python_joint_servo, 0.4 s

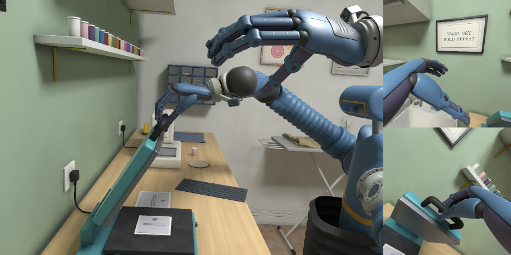R joints 133 -13 -88 76 -125 71 -100, 672 473 360, 51 19 -84, 79 30 54, 0, tips 13 35 146, 24 51 143, 6 48 142, -10 55 139. L joints 36 78 48 113 63 -92 64, 436 722 511, 82 -18 -54, -45 -78 -43, 116, tips 15 27 139, 23 -111 142, 6 -111 142, -11 -111 137. Torso joints 224. Camera 368 1157 508, 31 -93 -20, -94 -33 6
right.servo_j([2.313, -0.222, -1.533, 1.329, -2.184, 1.246, -1.742])
right.gripper.move(0.000)
right.move_thumb(0.013, 0.035, 0.146)
right.move_index(0.024, 0.051, 0.143)
right.move_middle(0.006, 0.048, 0.142)
right.move_ring(-0.010, 0.055, 0.139)
left.servo_j([0.627, 1.364, 0.843, 1.968, 1.097, -1.610, 1.124])
left.gripper.move(0.116)
left.move_thumb(0.015, 0.027, 0.139)
left.move_index(0.023, -0.111, 0.142)
left.move_middle(0.006, -0.111, 0.142)
left.move_ring(-0.011, -0.111, 0.137)
torso.move(0.224)

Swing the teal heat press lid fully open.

right.servo_j([2.314, -0.251, -1.537, 1.228, -2.196, 1.194, -1.791])
right.move_thumb(0.018, 0.068, 0.138)
right.move_index(0.018, 0.026, 0.128)
right.move_middle(0.005, 0.037, 0.134)
right.move_ring(-0.010, 0.045, 0.134)
left.servo_j([0.628, 1.365, 0.845, 1.969, 1.098, -1.612, 1.125])
